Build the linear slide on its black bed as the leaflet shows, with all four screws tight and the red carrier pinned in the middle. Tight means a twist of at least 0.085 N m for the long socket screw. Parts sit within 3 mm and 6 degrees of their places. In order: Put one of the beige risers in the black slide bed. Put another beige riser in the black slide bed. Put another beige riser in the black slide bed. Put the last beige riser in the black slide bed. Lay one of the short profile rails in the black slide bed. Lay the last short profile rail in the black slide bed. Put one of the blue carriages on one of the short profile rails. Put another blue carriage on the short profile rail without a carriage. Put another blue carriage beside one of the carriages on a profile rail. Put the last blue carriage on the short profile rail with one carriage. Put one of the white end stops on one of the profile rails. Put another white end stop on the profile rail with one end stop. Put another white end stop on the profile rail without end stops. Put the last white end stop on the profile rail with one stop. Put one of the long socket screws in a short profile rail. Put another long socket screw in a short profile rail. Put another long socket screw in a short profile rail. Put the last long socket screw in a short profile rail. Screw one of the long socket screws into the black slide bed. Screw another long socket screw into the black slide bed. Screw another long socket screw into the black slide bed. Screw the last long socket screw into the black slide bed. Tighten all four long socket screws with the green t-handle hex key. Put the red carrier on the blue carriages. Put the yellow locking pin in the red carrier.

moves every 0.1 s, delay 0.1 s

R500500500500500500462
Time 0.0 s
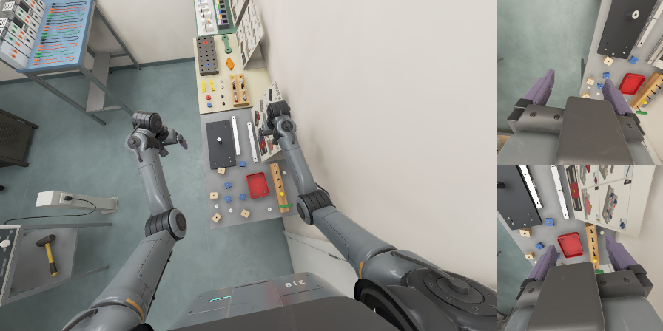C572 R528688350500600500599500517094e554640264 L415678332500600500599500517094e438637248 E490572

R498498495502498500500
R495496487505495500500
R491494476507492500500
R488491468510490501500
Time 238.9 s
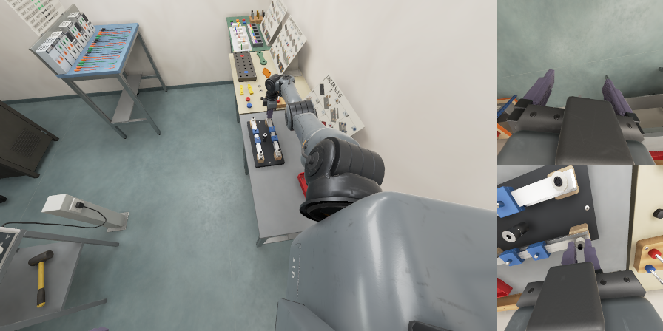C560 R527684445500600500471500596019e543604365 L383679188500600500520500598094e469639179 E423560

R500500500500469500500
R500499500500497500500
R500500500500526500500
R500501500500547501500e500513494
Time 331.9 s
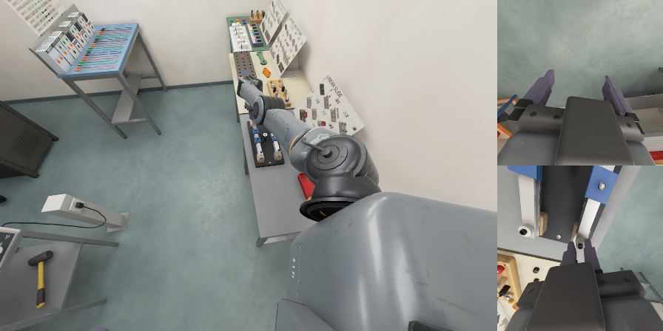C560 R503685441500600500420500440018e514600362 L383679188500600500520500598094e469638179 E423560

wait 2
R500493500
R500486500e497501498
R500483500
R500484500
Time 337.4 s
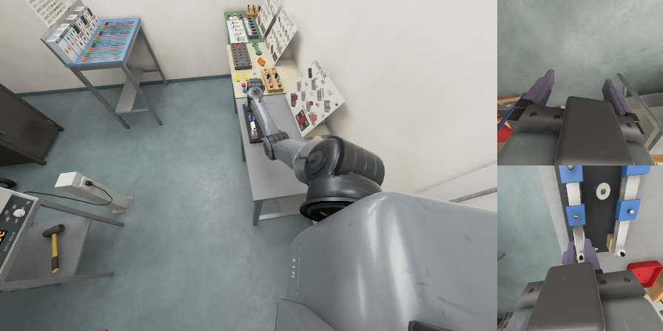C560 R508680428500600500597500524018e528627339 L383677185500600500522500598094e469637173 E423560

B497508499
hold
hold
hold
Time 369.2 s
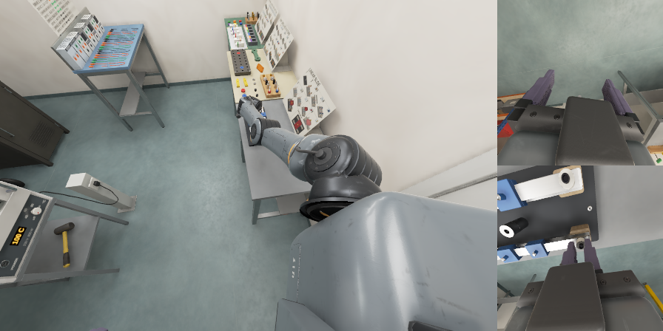C560 R508705429500600500535500406019e517619350 L384678189500600500521500598094e470638179 E423560

R500501500500446500500
R500501500500450500482
R501500500500472500500
R500500500500498500500
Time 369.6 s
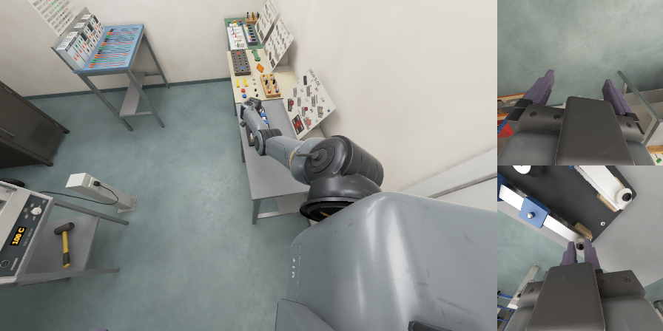C560 R508705429501600500590499456019e520625346 L384678189500600500521500598094e470638179 E423560

R499500501500524501500
R500500501500543501500
R499500501501551500500
R499499501501553500500
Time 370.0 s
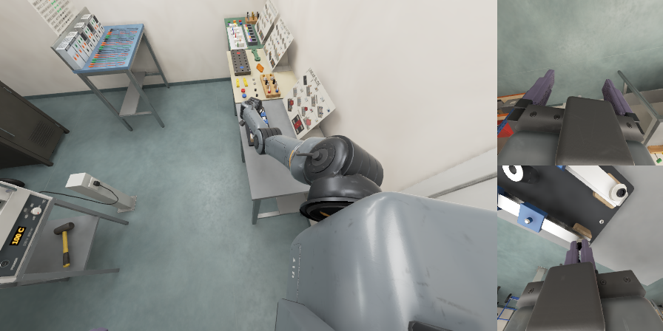C560 R508705429500600500571500430009e518622348 L384678189500600500521500598094e470638179 E423560

R499499501500553500500
R499499501500553500500
R499499501501553500500
R499499501501553500500
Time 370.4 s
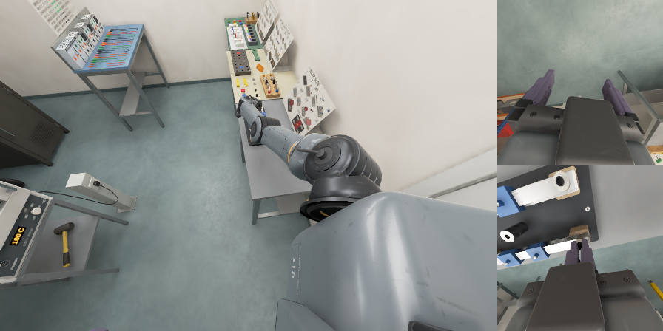C560 R508705429501600500499500400009e516614354 L384678189500600500521500598094e470638179 E423560

R499499501500553501500
R499499502500550501515
R499499501501534500509e501497502
R500499501501515500500e498503497
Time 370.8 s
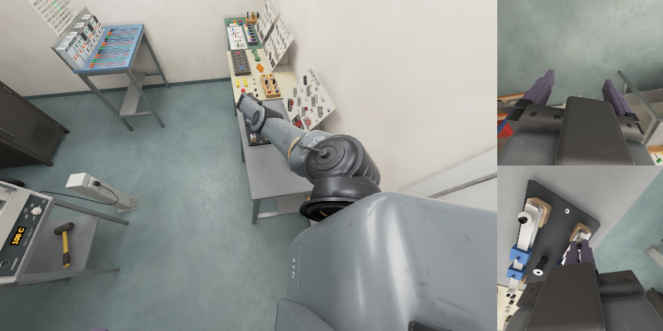C560 R508705429500600499430499429009e517608358 L384678189500600500521500598094e470638179 E423560

R500499501500505500500
hold
R500500500
hold
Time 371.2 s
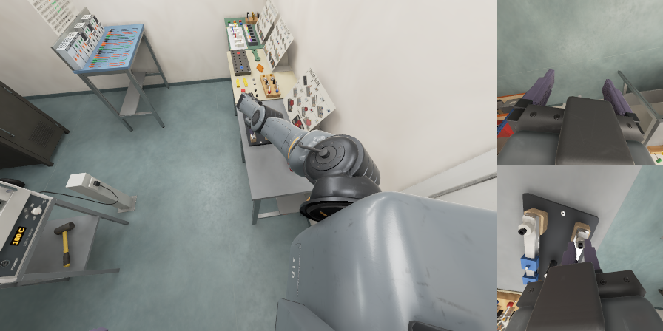C560 R508705430500600500420500439018e517608358 L384678189500600500521500598094e470638179 E423560

hold
hold
R500496500
R500493500500498500500
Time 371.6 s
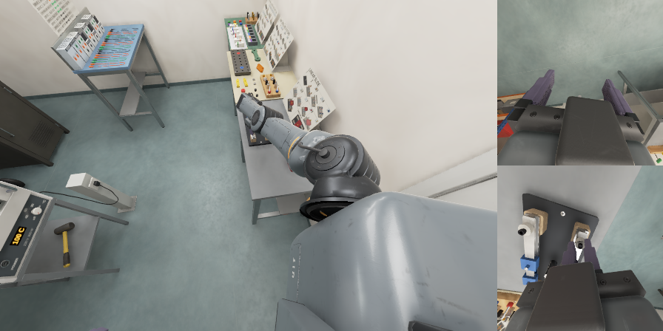C560 R508705429500600500420500439018e517608358 L384678189500600500521500598094e470638179 E423560

R502491501500485500500
R505491501500469500500e496511492
R508492500500456500500e499516490
R508494500500449500500e503517490
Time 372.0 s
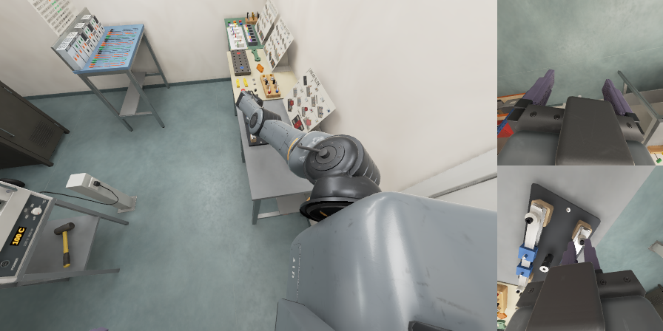C560 R506700431500600500436500423018e511610356 L378677192500600500523500597094e465637181 E423560

R509494501500447500500e506517490
R509494502500447500500e510518490
R509494501500446500500e513519490
R509494501500446500500e515519490
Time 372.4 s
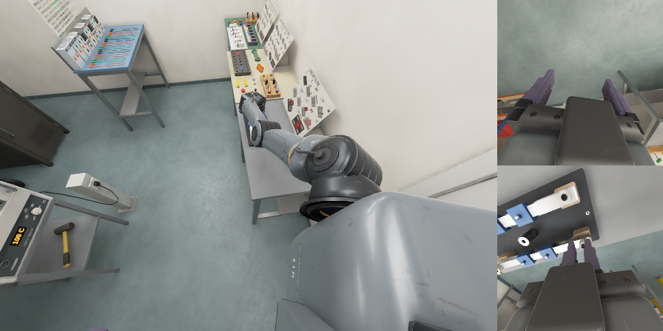C560 R510698431500600500511500401018e514618352 L378677192500600500523500597094e465637181 E423560

R509497501499447500500e517519490
R509499501499446500500e518517491
R509499501500446501500
R509500502500447501500
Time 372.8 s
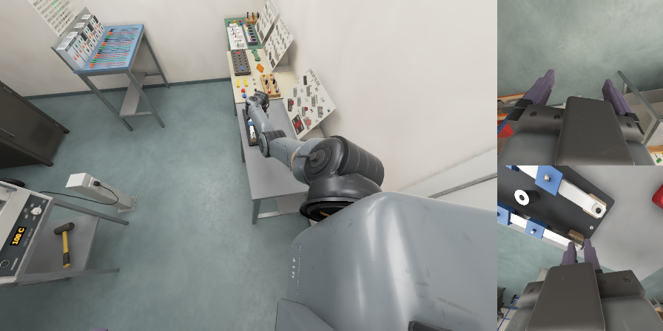C560 R514695432500600500587499450018e523627346 L378677192500600500523500597094e465637181 E423560

R509501501500447500500
R509500502500447500500
R509500501500447501500
R510500502500447501500
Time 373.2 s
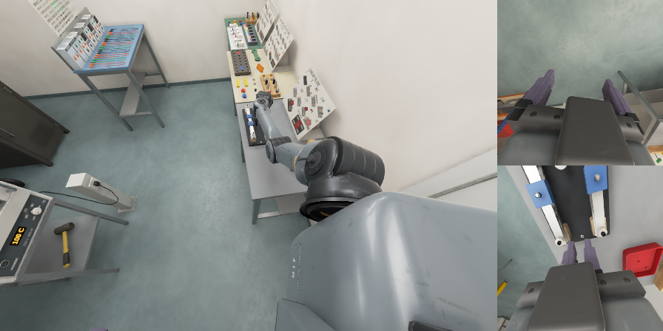C560 R518696432501600500595500530018e529631344 L378677192500600500523500597094e465637181 E423560

R510500501500447500500
R509500501500447500500
R509502501500446501500
R509503502500446501500
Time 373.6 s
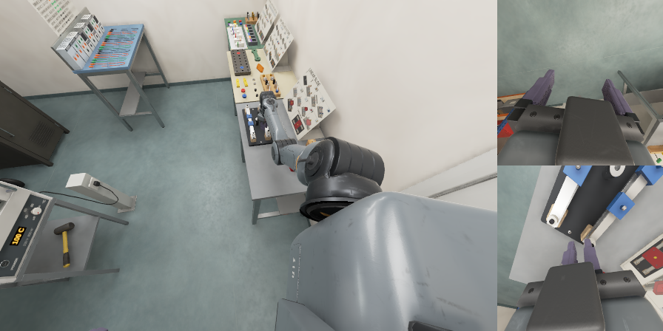C560 R523696433501600500543500590018e534632343 L378677192500600500523500597094e465637181 E423560

R509504502500447500500
R508504502500447500500
R509505501500448501500
R509504501500450501500
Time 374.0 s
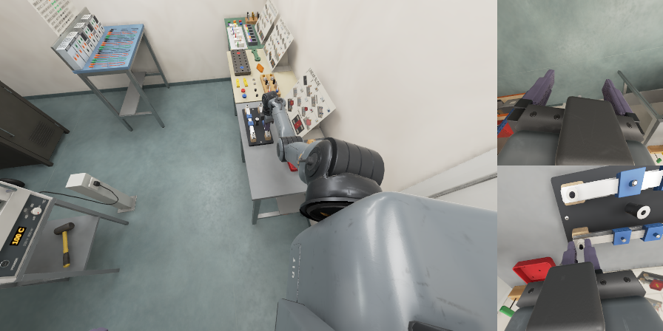C560 R527698433501600500462500593018e540629347 L378677192500600500523500597094e465637181 E423560

R507503501500457500500
R505503501500466500500
R504502501500476500500e505494505
R503501500500485500500
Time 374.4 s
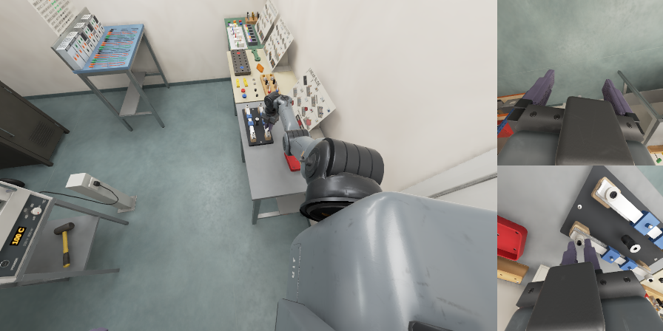C560 R529699434500600500419500558018e543625350 L378677192500600500523500597094e465637181 E423560

R501501500500493501500
hold
hold
hold
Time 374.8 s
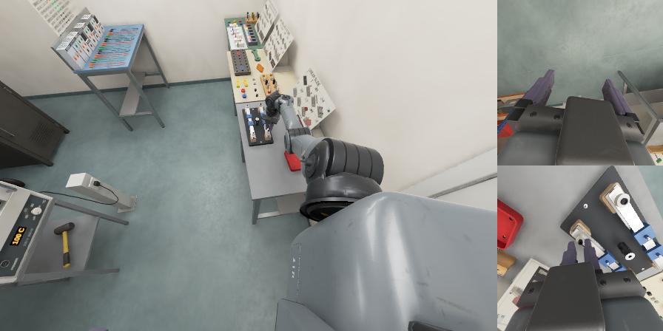C560 R533700433500600500411500545018e548625350 L384678189500600500521500598094e470638179 E423560

hold
R499505500
R499510500
R500508500
R500504501500500499482
